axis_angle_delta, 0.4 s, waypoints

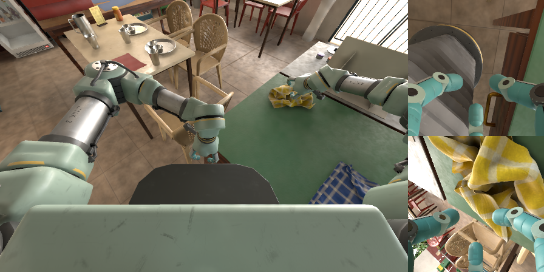R 697 -484 907, 69 -17 -71, -13 93 -35, 43, tips 0 -30 147, 26 15 146, -26 15 146. L 320 -4 877, 1 5 -100, 98 -19 0, 36, tips 0 26 147, 22 -13 147, -22 -13 147. Base. Head 0 58. Camera 95 -3 1389, 53 0 -85, 0 -100 0

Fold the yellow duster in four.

right position: 0.5 0.3 -0.7; gripper: 4.1; thumb: 0.0 0.3 -0.1; index: -0.3 -0.2 -0.1; middle: 0.3 -0.1 -0.1
left position: 0.0 0.0 0.0; gripper: 3.6; index: 0.0 0.0 0.0; middle: 0.0 0.0 0.0
base: 0.0 0.0 0.0
head: -0.2 -0.1
